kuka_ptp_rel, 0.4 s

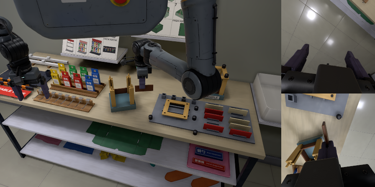R joints -22 9 -21 115 -5 -91 120, 272 -146 972, 0 -1 -100, -100 4 0, 5. L joints 47 82 -104 139 -49 -43 130, 150 320 1050, 0 0 -100, 0 -100 0, 94. Torso joints 687. Base. Camera -544 -45 1555, 79 -9 -61, -12 -99 -1

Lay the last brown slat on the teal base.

R: PTP_REL {A1 11.35, A2 -3.71, A3 -10.28, A4 -5.13, A5 -3.38, A6 -6.84, A7 6.88}
R: GRIP(0.0)
L: PTP_REL {A1 0.05, A2 0.01, A3 0.03, A4 0.07, A5 -0.12, A6 0.01, A7 0.11}
